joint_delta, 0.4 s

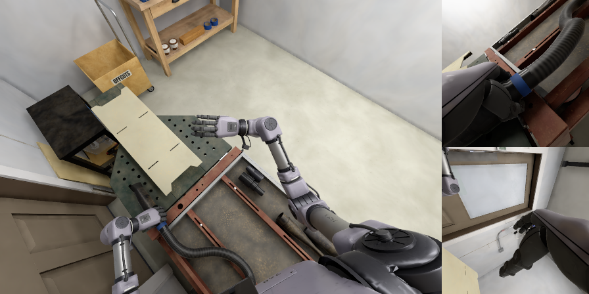R joints 9 13 105 104 -65 -102, 522 -82 1163, 60 71 -36, -26 60 75, 88, tips 15 -5 125, 25 98 126, 5 98 126, -15 98 122, -38 93 107. L joints -6 17 88 59 -83 -87, 312 265 817, -8 -8 -99, -14 99 -6, 17, tips 20 -29 121, 22 -62 123, 5 -60 123, -12 -65 121, -36 -85 110. Torso joints 624. Base. Camera 213 -24 1713, 36 -16 -92, -40 -91 0

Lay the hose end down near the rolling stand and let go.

R500500500500500500499t500500500i500499500m500500500r500500500l499502499 L503497491496505493485t504465483i498520493m500508496r500505499l499501500 B500500500
